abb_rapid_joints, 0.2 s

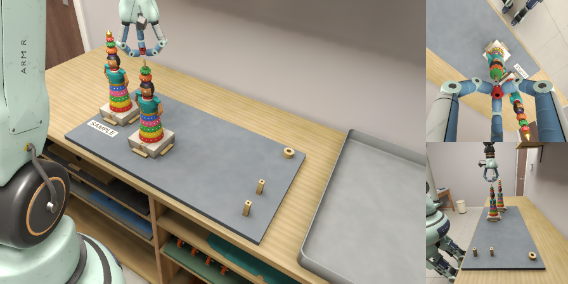R joints -20 10 97 -2 66 -85, 431 155 322, 1 1 -100, -28 96 0, 17, tips 0 -16 131, 15 8 131, -15 8 131. Torso joints 286. Base. Camera -107 -354 678, 66 35 -67, 52 -85 7
MoveAbsJ [-20.2,10.3,96.9,-2.5,65.6,-85.0], vmax, fine, tool0;
g_MoveTo 16.9;
Set_thumb [0.0,-15.8,131.3];
Set_index [14.9,8.0,131.2];
Set_middle [-14.6,8.1,131.4];
Set_torso [286.2];
Set_base [0.0,0.0,0.0];

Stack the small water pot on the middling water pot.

MoveAbsJ [-19.6,9.7,98.3,-2.4,64.7,-85.5], vmax, fine, tool0;
g_MoveTo 2.4;
Set_thumb [0.0,-9.6,127.2];
Set_index [5.2,2.5,125.1];
Set_middle [-5.2,2.7,125.2];
Set_base [-0.2,0.2,0.0];
